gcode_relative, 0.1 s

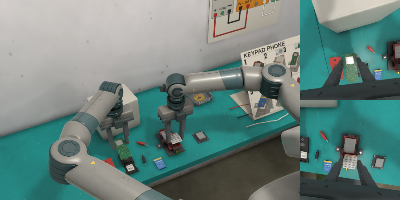R 629 119 60, 0 4 -100, 7 -100 -4, 48. L 667 337 77, 0 0 -100, 8 -100 0, 48. Camera -277 481 1097, 73 -22 -65, -33 -94 -6

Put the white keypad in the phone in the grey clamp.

T1 G91 G1 X0.0 Y0.0 Z-1.2 A0.0 B0.0 C0.0 S46.3
T2 G91 G1 X0.0 Y0.0 Z0.0 A0.0 B0.0 C0.0 S44.2
